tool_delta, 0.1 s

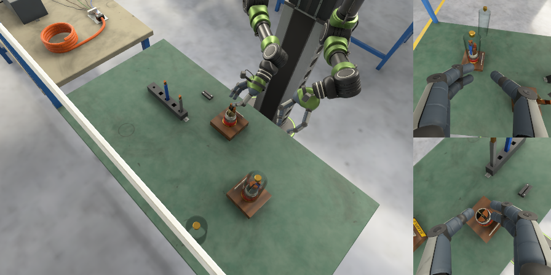R 141 857 692, -64 77 -6, -1 7 100, 28, tips 0 -23 146, 12 22 146, -12 22 146. L 298 756 498, -53 64 -55, -72 0 69, 29, tips 0 24 146, 12 -22 146, -12 -23 146. Base. Camera 1039, 2 86 51, 100 -3 0

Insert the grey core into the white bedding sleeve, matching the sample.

R516499502522511499501t500500500i500500500m500500500 L500500500500500500499t500500500i500499500m500500500 B500500500
